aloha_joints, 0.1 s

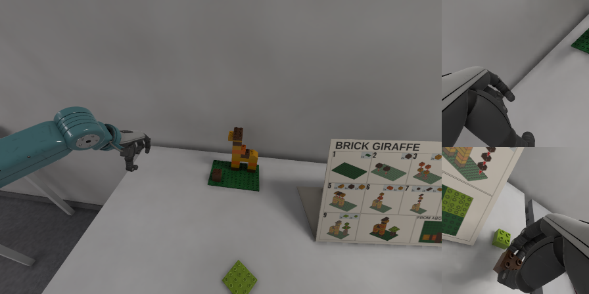R joints 116 106 -127 74 92 -33 -2, 327 -730 58, 0 1 -100, 87 -49 0, 26, tips 15 25 125, 22 65 126, 4 65 126. L joints 70 59 -63 111 52 -68 43, 543 270 143, 1 1 -100, -99 15 -1, 38, tips 16 -10 115, 15 -83 117, 6 -43 75. Torso joints 287. Base. Head 2 42. Camera 160 3 549, 74 3 -67, 4 -100 0
[1.217, 1.027, -1.105, 1.937, 0.912, -1.195, 0.745, 0.39, 0.016, -0.010, 0.115, 0.015, -0.083, 0.117, 0.006, -0.043, 0.075, 2.025, 1.852, -2.216, 1.297, 1.610, -0.574, -0.038, 0.27, 0.015, 0.025, 0.125, 0.022, 0.065, 0.126, 0.004, 0.065, 0.126, 0.287, 0.000, 0.000, 0.000, 0.036, 0.731]

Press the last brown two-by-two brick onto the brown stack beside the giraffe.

[1.217, 1.027, -1.104, 1.937, 0.913, -1.195, 0.745, 0.37, 0.016, -0.013, 0.110, 0.015, -0.082, 0.114, 0.006, -0.044, 0.074, 1.971, 1.908, -2.004, 1.423, 1.493, -0.729, 0.042, 0.11, 0.018, 0.054, 0.114, 0.021, 0.045, 0.119, 0.005, 0.053, 0.121, 0.287, 0.000, 0.000, 0.000, 0.037, 0.731]
